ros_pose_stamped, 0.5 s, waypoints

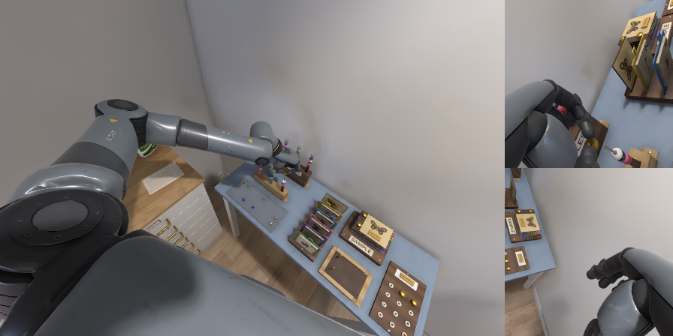R 253 -681 1362, -25 -12 -96, 93 24 -28, 96, tips 17 -13 122, 29 106 123, 6 107 125, -18 107 121. L 553 58 984, 1 0 -100, -49 87 0, 2, tips 17 -32 107, 25 -56 109, 6 -45 65, -13 -42 59. Base. Head 22 53. Camera 119 28 1559, 56 22 -80, 37 -93 0
right_pose: {position: {x: 0.2531, y: -0.6806, z: 1.3620}, orientation: {x: -0.605, y: -0.783, z: 0.126, w: 0.066}}
right_gripper: {position: 0.0960}
right_thumb: {thumb_x: 0.0169, thumb_y: -0.0127, thumb_z: 0.1219}
right_index: {index_x: 0.0291, index_y: 0.1060, index_z: 0.1235}
right_middle: {middle_x: 0.0056, middle_y: 0.1070, middle_z: 0.1246}
right_ring: {ring_x: -0.0180, ring_y: 0.1068, ring_z: 0.1211}
left_pose: {position: {x: 0.5529, y: 0.0579, z: 0.9842}, orientation: {x: -0.252, y: 0.968, z: 0.001, w: 0.005}}
left_gripper: {position: 0.0019}
left_thumb: {thumb_x: 0.0174, thumb_y: -0.0320, thumb_z: 0.1074}
left_index: {index_x: 0.0247, index_y: -0.0560, index_z: 0.1093}
left_middle: {middle_x: 0.0056, middle_y: -0.0448, middle_z: 0.0651}
left_ring: {ring_x: -0.0134, ring_y: -0.0419, ring_z: 0.0586}
base: {forward: 0.0000, left: 0.0000, turn_left: 0.000}
head: {pan: 0.381, tilt: 0.923}

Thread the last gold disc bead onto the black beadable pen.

right_pose: {position: {x: 0.2533, y: -0.6813, z: 1.3615}, orientation: {x: -0.605, y: -0.784, z: 0.126, w: 0.066}}
right_thumb: {thumb_x: 0.0168, thumb_y: -0.0127, thumb_z: 0.1219}
right_index: {index_x: 0.0291, index_y: 0.1059, index_z: 0.1235}
left_pose: {position: {x: 0.5464, y: 0.0558, z: 0.9697}, orientation: {x: -0.252, y: 0.968, z: 0.001, w: 0.005}}
left_gripper: {position: 0.0000}
left_thumb: {thumb_x: 0.0183, thumb_y: -0.0358, thumb_z: 0.1053}
left_index: {index_x: 0.0247, index_y: -0.0517, index_z: 0.1071}
left_middle: {middle_x: 0.0056, middle_y: -0.0448, middle_z: 0.0650}
left_ring: {ring_x: -0.0132, ring_y: -0.0411, ring_z: 0.0592}
base: {forward: 0.0001, left: 0.0000, turn_left: 0.000}
head: {pan: 0.380, tilt: 0.922}
